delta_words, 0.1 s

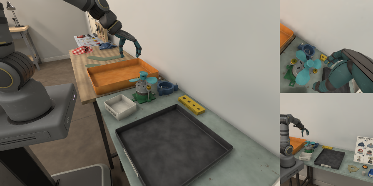R -53 207 636, -1 100 -1, 99 1 12, 54, tips 13 6 104, 18 73 106, 3 74 105. Camera 467, -2 55 83, 100 3 0

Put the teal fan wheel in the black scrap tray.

R right 18 down 32 away 14 cw 2 close 11t501512498i500492499m500494499
